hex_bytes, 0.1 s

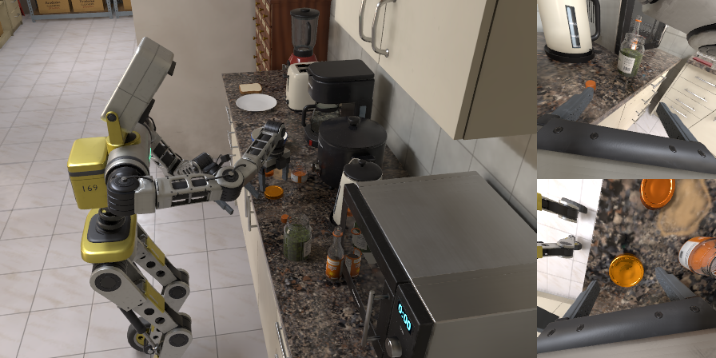R 20 990 1471, 0 100 0, 75 0 67, 97. L -82 965 1314, 69 32 -65, -69 0 -72, 110. Camera 1042, 0 55 83, 100 0 0

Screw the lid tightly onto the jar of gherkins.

7FE7FF8838008008001E4800800800800800800000
